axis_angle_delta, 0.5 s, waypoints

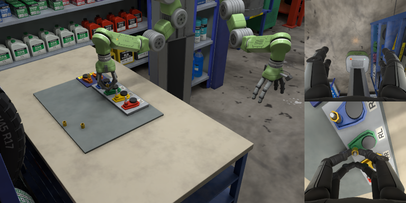R 134 -553 75, 0 0 -100, 32 95 0, 10, tips 18 -13 145, 18 13 146, -18 5 143, -18 -6 143. L 600 57 76, 0 0 -100, 0 -100 0, 126, tips 18 74 147, 18 -74 147, -18 -74 147, -18 74 147. Base. Camera 1335 -1005 826, -72 42 -55, 51 86 -1

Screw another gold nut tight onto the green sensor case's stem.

right position: -1.5 -1.2 -0.1; rotation: 0.00 0.00 -1.00 67.4; gripper: 0.0; thumb: 0.0 1.2 -0.5; index: 0.0 -1.8 -0.8; middle: 0.0 -1.2 -0.6; ring: 0.0 1.2 -0.6
left position: 0.1 -0.1 0.0
base: 0.0 0.0 0.0
